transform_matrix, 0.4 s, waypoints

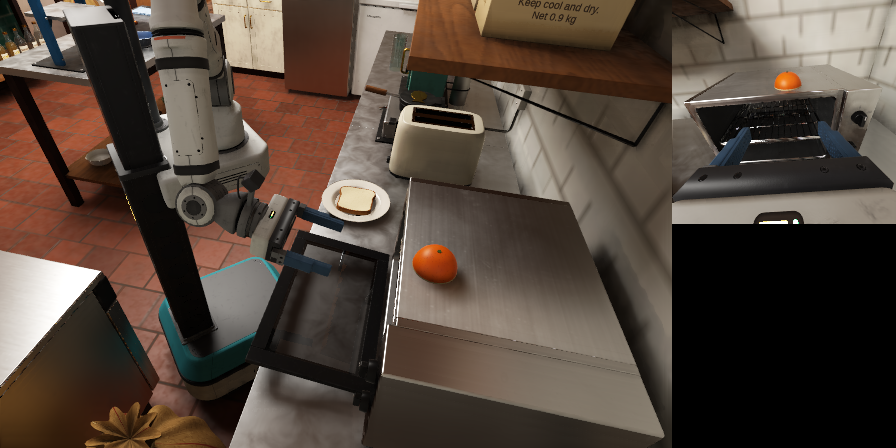R 48 -583 1069, 69 -69 -21, -71 -71 0, 96. Camera -215 -952 1525, 44 60 -67, 83 -55 5
matrix: 0.152 -0.708 0.690 0.048 -0.148 -0.706 -0.693 -0.583 0.977 0.004 -0.212 1.069; gripper: 0.096

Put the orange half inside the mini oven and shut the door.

matrix: 0.163 -0.707 0.689 0.096 -0.162 -0.708 -0.688 -0.651 0.973 0.001 -0.230 1.128
